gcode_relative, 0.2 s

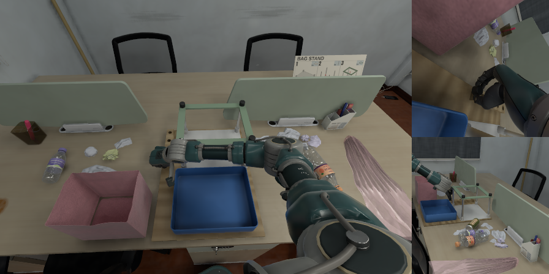R 582 -33 803, 30 -18 -94, 52 85 0, 20, tips 15 29 124, 23 63 126, 7 63 125, -10 41 60, -21 40 55. Base. Head -24 49. Camera 125 -35 1471, 60 -27 -76, -41 -91 0

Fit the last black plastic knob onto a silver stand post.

G91 G1 X-0.1 Y0.1 Z4.7 A0.0 B0.0 C0.0 S4.9
M100 (index) -0.2 -1.6 -0.4
M100 (ring) 0.1 -0.1 -1.0
